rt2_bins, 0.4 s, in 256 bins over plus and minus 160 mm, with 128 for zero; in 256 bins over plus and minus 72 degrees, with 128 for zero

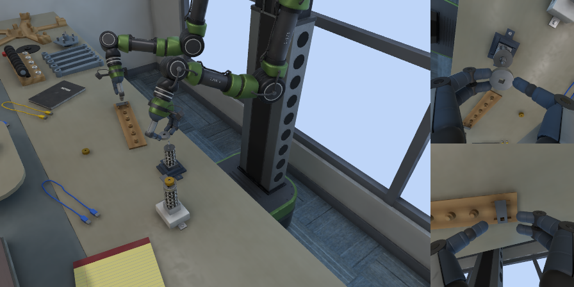R 472 -340 55, 0 0 -100, -24 -97 0, 43, tips 0 -30 129, 12 29 131, -12 29 131. L 505 119 141, 0 0 -100, 95 30 0, 31, tips 0 25 129, 12 -24 130, -12 -23 130. Base. Camera 908 947 848, -46 -62 -63, -81 59 1

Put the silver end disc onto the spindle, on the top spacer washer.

0 128 128 128 128 128 128 169 128 128 128 128 128 128 128 128 128 126 139 127 128 127 127 223 128 128 128 128 128 128 128 128 128 128 128 128
